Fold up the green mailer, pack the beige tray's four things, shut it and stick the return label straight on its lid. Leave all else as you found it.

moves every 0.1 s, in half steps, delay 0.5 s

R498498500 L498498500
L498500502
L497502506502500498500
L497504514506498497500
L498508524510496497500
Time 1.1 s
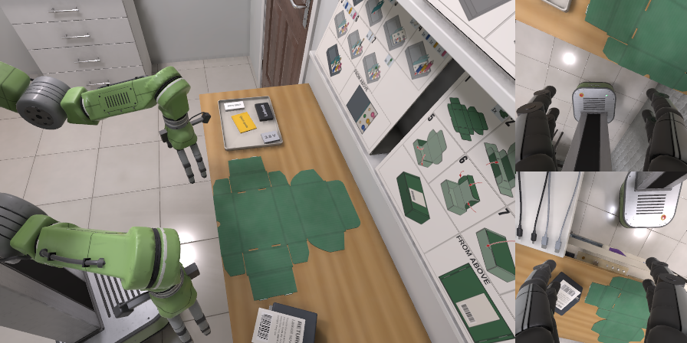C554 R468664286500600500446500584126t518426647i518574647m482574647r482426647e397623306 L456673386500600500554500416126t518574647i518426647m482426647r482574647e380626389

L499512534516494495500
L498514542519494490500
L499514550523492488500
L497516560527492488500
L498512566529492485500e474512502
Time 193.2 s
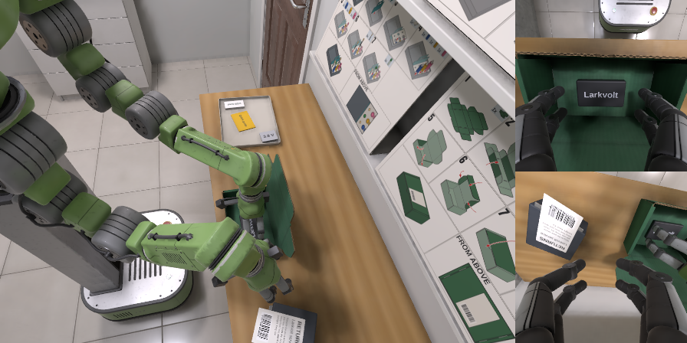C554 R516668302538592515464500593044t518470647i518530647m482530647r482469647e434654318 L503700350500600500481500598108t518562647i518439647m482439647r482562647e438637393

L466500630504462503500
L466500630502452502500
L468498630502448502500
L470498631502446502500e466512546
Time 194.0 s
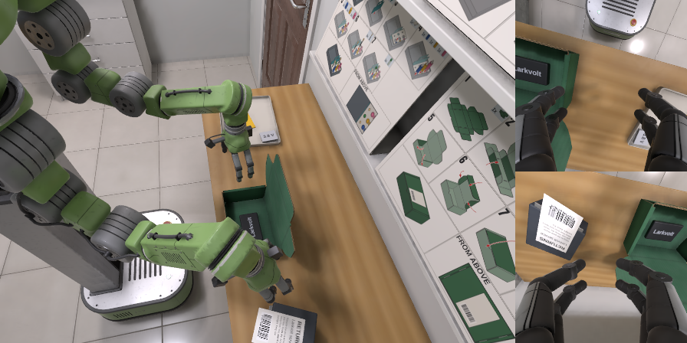C554 R516668302538592515464500593044t518470647i518530647m482530647r482469647e434654318 L492687395501600499459501591108t518562647i518438647m482439647r482562647e419642417

L494498633502446500500
L496498634502448500500
L494502633502448500500
L495514629502448500500
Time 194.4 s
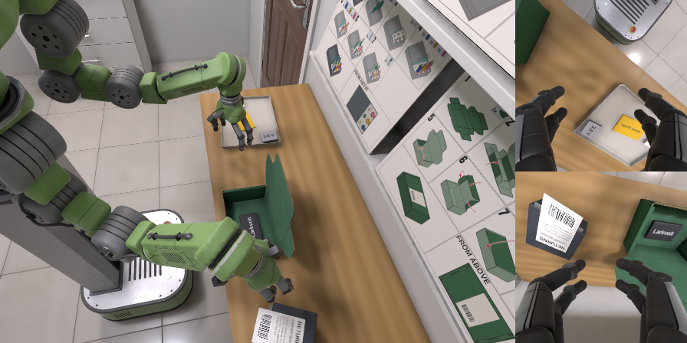C554 R516668303538591515464500593044t518470647i518530647m482530647r482469647e434654318 L487686423501600499427501569108t518562647i518438647m482439647r482562647e412643427

L495528626502448500500
L496536611502454498500
L496536593502460498500
L496530573502470498500
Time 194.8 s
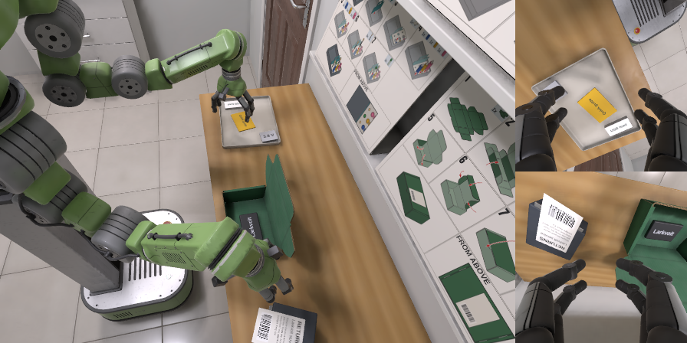C554 R516668303538591515464500593044t518470647i518530647m482530647r482469647e434654318 L486686454500600499405500531108t518562647i518438647m482439647r482562647e413641435

L496522552502478498500
L495512527502488498500
hold
L498500502
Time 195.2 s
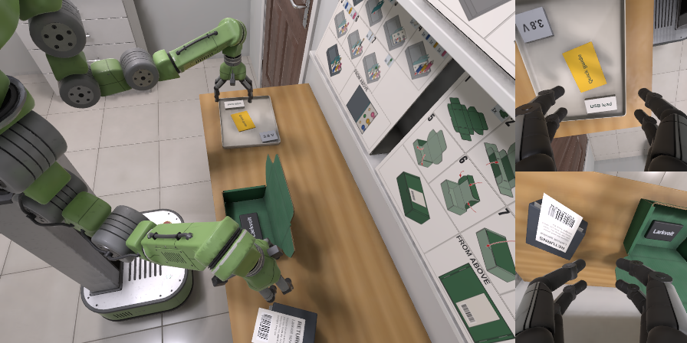C554 R516668303538591514464500593044t518470647i518530647m482530647r482469647e434654318 L486692479499600499400499496108t518562647i518438647m482439647r482562647e417641445

hold
L498502500t500497500i500502500m500502500r500498500
L500518502t500495500i500504500m500504500r500496500
L500536502500498500500
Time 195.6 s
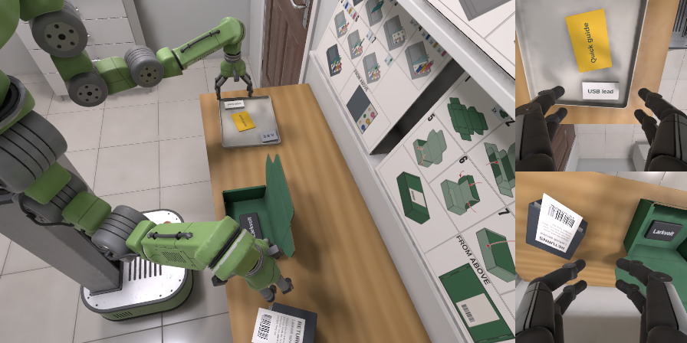C554 R516668303538591514464500593044t518470647i518530647m482530647r482469647e434654318 L486696488500600499402500483108t518562647i518438647m482439647r482562647e419642450

L501542504t500497500i500504500m500504500r500496500
L501542504t500498500i500504500m500504500r500496500
L499534504i500504500m500504500r500496500
L498528502t500498500i500504500m500503500r500496500
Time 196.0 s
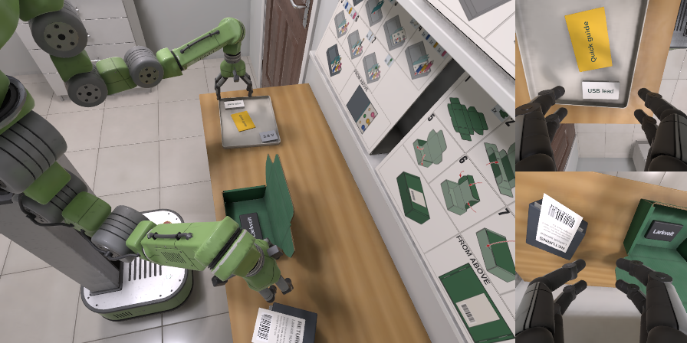C554 R516668303538592514464500593044t518470647i518530647m482530647r482469647e434654318 L485697489500600500402500482105t518561647i518439647m482439647r482561647e419642450

L498524500t500497500
L498522498t500498500i500504500m500504500r500496500
L498512498t500489500i500518500m500518500r500482500
Lt500499500i500502500m500502500r500498500
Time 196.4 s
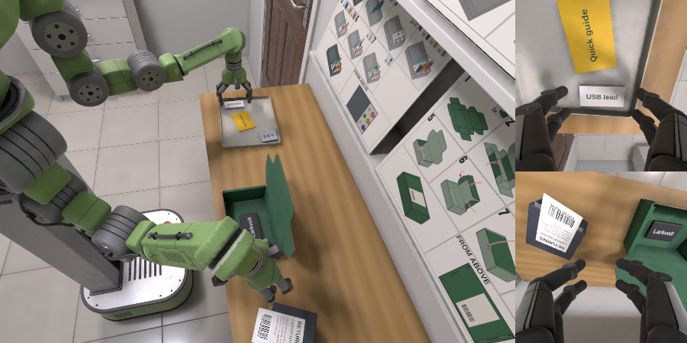C554 R516668303538592514464500593044t518470647i518530647m482530647r482469647e434654318 L486705489500600500402500482097t518557647i518443647m482444647r482557647e420646450

Li500496500m500497500r500504500
Li500491499m500492499r500508499
Lm500494499r500507499
Lt500497500i500503500m500502500r500498500
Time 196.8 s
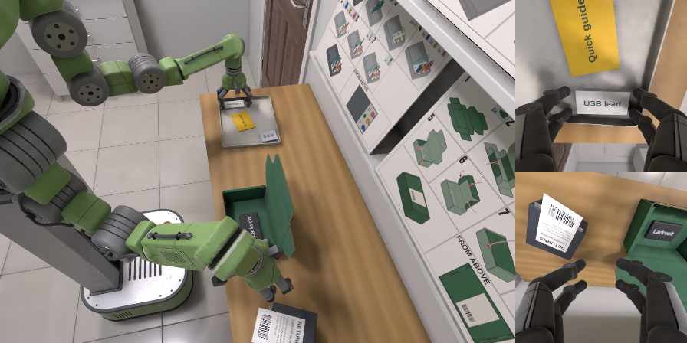C554 R516668303538591514464500593044t518470647i518530647m482530647r482469647e434654318 L486711489500600500402500482089t518554647i518448647m482448647r482552647e420648450

Lt500492500i500510500m500510500r500491500
Li500511500m500512500r500488500
Lt500497500i500505500m500505500r500495500
Lt500503500
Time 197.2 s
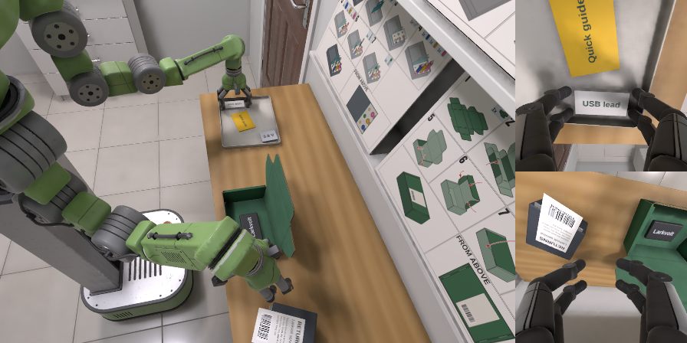C554 R516668303538592514464500593044t518470647i518530647m482530647r482469647e434654318 L486711489500600500402500482088t518553647i518449647m482449647r482552647e420649450

Lt500497500i500509500m500509500r500491500
Lt500490500i500518499m500518499r500482499
Lt500486499i500522498m500523498r500477498
Lm500521497r500476497
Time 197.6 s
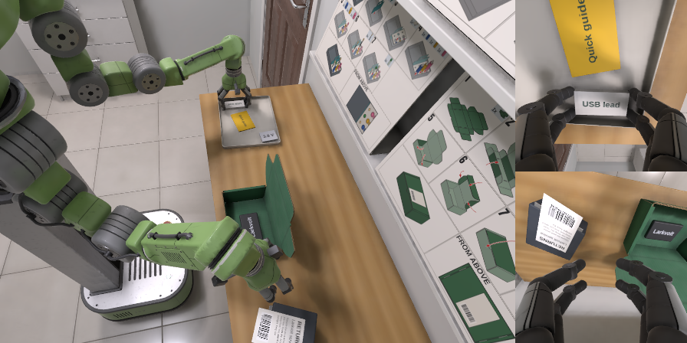C554 R516668303538592514464500593044t518470647i518530647m482530647r482469647e434654318 L486711489500600500402500482078t518547647i518454646m482453647r482547647e420649450

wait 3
L498496500
L498482500
L498466500
L498444500
L498428500
L498420500
L498424500
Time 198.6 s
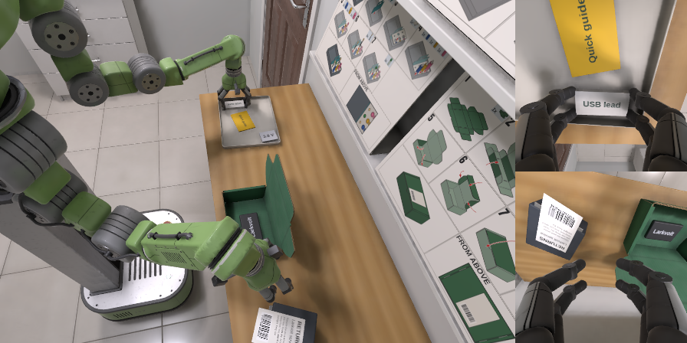C554 R516668303538592514464500593044t518470647i518530647m482530647r482469647e434654318 L486711489500600500402500482075t518547647i518456647m482456647r482546647e420649450

L500452502
L500484502
L498498500
hold
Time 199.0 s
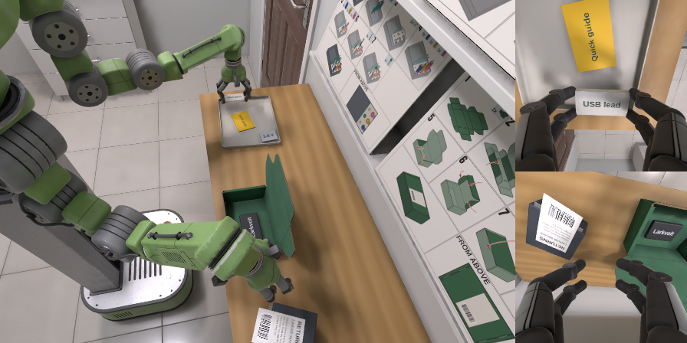C554 R516668303538592514464500593044t518470647i518530647m482530647r482469647e434654318 L486702489500600500402500482075t518547647i518456647m482456647r482546647e419644450

L497498495500502500500
L498498471500512500500
L499496443500526500500
L501494414500542500500
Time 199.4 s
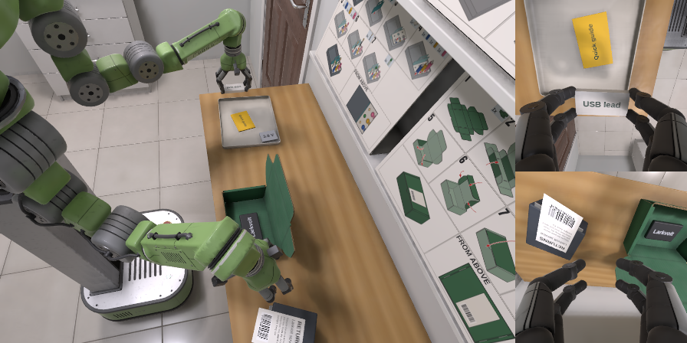C554 R516668303538591514464500593044t518470647i518530647m482530647r482469647e434654318 L486690490500600500402500482075t518547647i518456647m482456647r482546647e420638451

Re502498500 L499494394500552500500e482524456
L499494380500558502500
L499494371500564502500
L502494368498566502500
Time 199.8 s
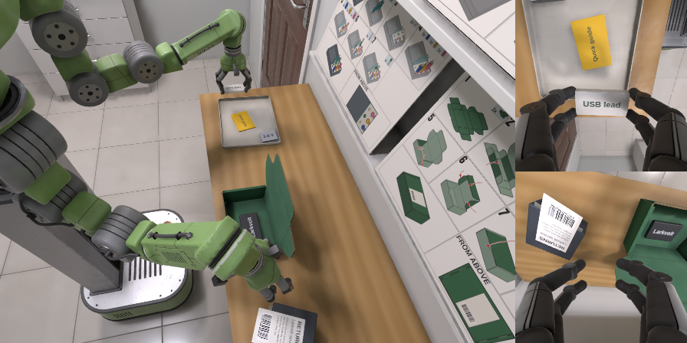C554 R516668303538592514464500593044t518470647i518530647m482530647r482469647e434654318 L486690487500600500401500485075t518547647i518456647m482456647r482546647e419639449

L500496367498566502500
L500494367498566500500
L500494367498564500500
L504494368498564502500
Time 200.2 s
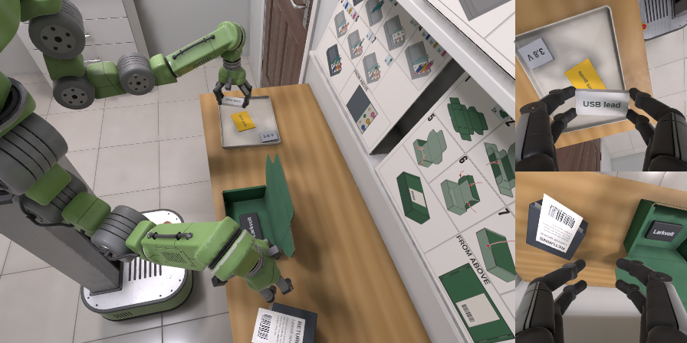C554 R516668303538592514464500593044t518470647i518530647m482530647r482469647e434654318 L486689466500600501402500521075t518547647i518456647m482456647r482546647e415642440

L510496369498566502500
L518498369498566500500
L524500370498560500500
L528500371498540500500
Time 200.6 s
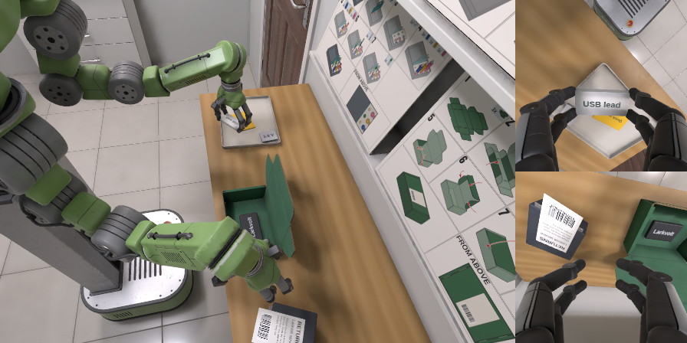C554 R516668303538592514464500593044t518470647i518530647m482530647r482469647e434654318 L487688437500600501424499565075t518547647i518456647m482456647r482546647e412643431

L530500371496518499500
L532500372
L532502372
L534502372
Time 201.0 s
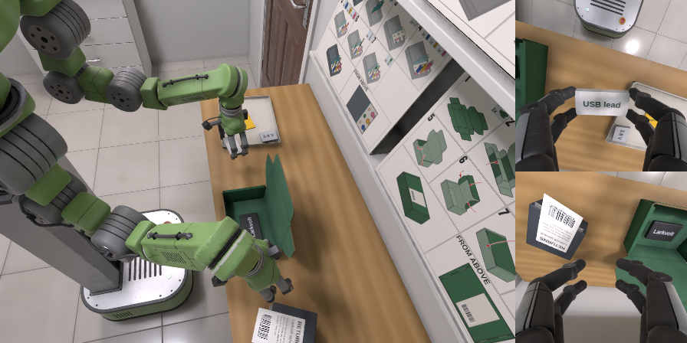C554 R516668303538592514464500593044t518470647i518530647m482530647r482469647e434654318 L489687409500600501463499593075t518547647i518456647m482456647r482546647e415643422

L533506376
L527528395
L519552422
L510564459
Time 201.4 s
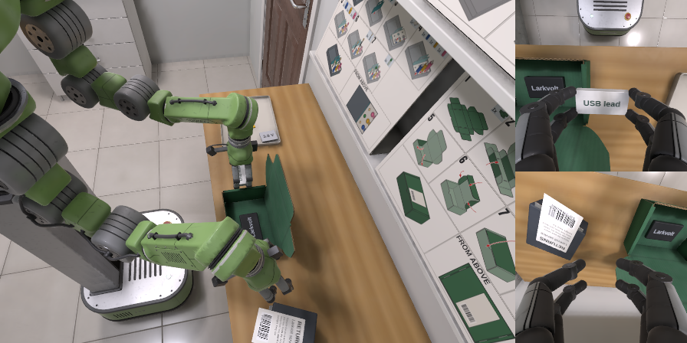C554 R516668302538592514464500593044t518470647i518530647m482530647r482469647e434654318 L495688381499600501481499598075t518547647i518456647m482456647r482546647e426639410

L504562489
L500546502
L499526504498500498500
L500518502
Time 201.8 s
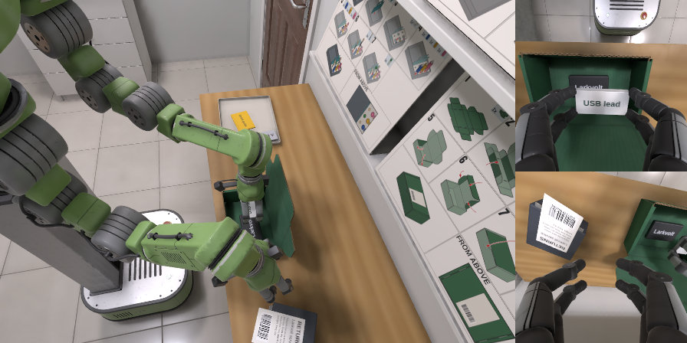C554 R516668302538591514464500593044t518470647i518530647m482530647r482469647e434654318 L502691355499600501481499598075t518547647i518456647m482456647r482546647e437633395

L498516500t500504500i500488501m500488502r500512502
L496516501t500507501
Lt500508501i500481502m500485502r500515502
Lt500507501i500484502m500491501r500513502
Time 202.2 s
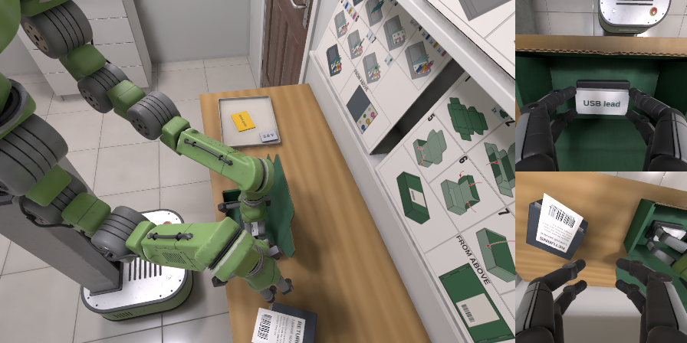C554 R516668303538591514464500593044t518470647i518530647m482530647r482469647e434654318 L504704350499600500481500598075t518547647i518456647m482457646r482544646e439637392

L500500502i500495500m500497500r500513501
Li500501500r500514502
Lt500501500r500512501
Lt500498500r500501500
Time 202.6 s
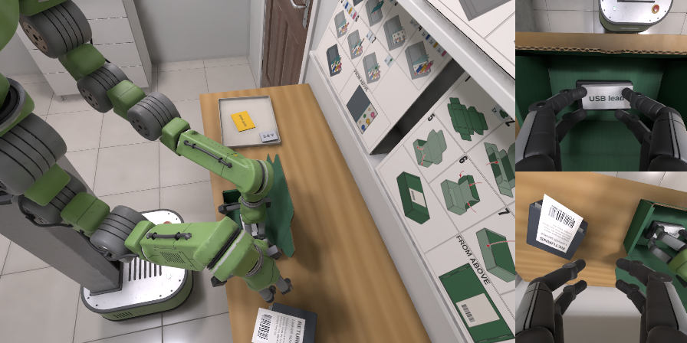C554 R516668302538591514464500593044t518470647i518530647m482530647r482469647e434654318 L504705349500600500481500598049t518537646i518472645m482470645r482529645e440637391

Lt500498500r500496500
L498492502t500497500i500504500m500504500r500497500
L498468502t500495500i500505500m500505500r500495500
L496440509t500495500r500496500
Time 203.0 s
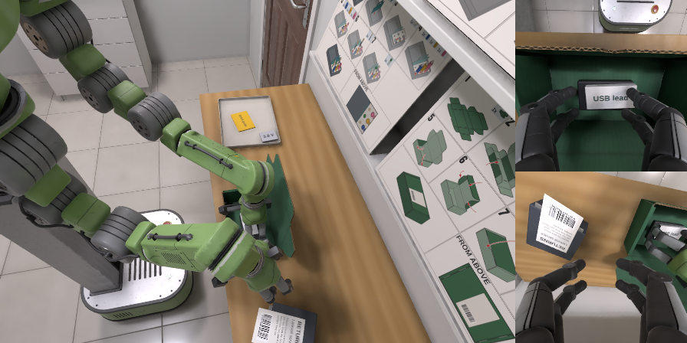C554 R516668302538592515464500593044t518470647i518530647m482530647r482469647e434654318 L504705349500600501481499598072t518544647i518456647m482458647r482543647e440637391

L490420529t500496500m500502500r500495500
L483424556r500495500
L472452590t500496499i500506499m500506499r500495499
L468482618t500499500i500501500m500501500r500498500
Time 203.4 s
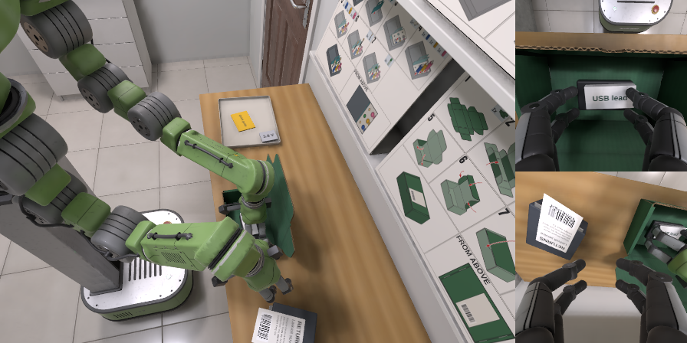C554 R516668302538591514464500593044t518470647i518530647m482530647r482469647e434654318 L504705349500600500481500598068t518543647i518458647m482459647r482544647e440637391

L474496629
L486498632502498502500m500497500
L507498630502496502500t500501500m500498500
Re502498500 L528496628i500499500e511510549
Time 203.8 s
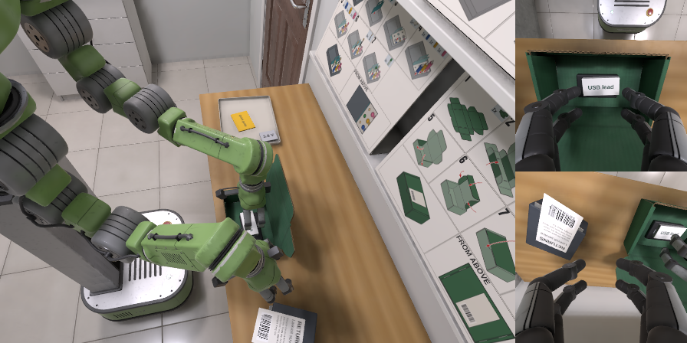C554 R516668302538591515464500593044t518470647i518530647m482530647r482469647e434654318 L503690355501600500481500598059t518537647i518462647m482463647r482539647e436633396

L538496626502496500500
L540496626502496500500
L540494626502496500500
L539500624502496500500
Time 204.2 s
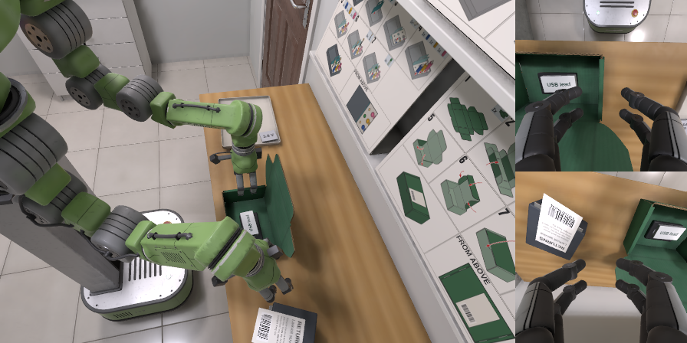C554 R516668303538591515464500593044t518470647i518530647m482530647r482469647e434654318 L498688381501600499481501598056t518536647i518464647m482464647r482537647e427638410

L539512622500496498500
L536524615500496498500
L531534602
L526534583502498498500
